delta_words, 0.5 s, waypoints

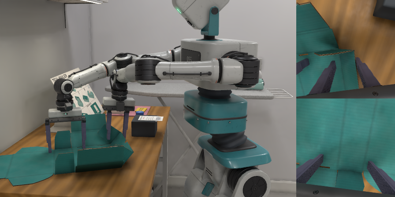R -336 505 1353, 0 100 0, -97 0 -26, 125. L -136 470 1399, -9 100 0, 96 9 26, 55. Base. Camera 519, 0 21 98, 100 0 0

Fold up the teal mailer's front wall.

R down 21 tipaway 0 open 1 L left 33 down 13 near 13 tipaway 16 cw 1 tipright 1 close 25 B500500500
